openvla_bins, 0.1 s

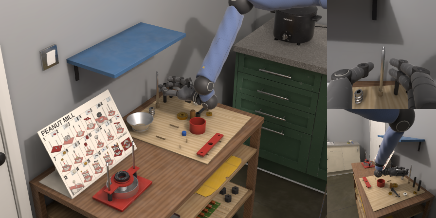R 14 -121 2499, -76 -33 56, 65 -39 65, 40, tips 0 -32 177, 15 30 178, -15 31 178. Base. Camera 2129, -1 -86 -51

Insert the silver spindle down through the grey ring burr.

124 127 134 128 128 128 68 128 128 128 128 128 128 128 128 128 128 128 128
